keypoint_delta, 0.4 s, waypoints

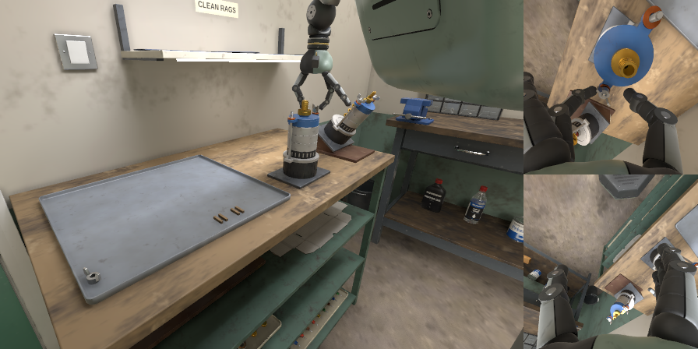R 395 -19 609, 0 100 0, -100 0 -1, 126, tips 0 -75 145, 23 74 147, 0 74 147, -23 74 147. L 155 119 809, -1 100 0, -96 -1 29, 39, tips 0 29 145, 23 -102 129, 0 -28 147, -23 -100 131. Base. Camera 343, 1 40 92, 100 -2 0

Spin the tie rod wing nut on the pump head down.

R498500499501499501501499501 L470500508505501498496501501t500500500i500500501m500502500r500497497
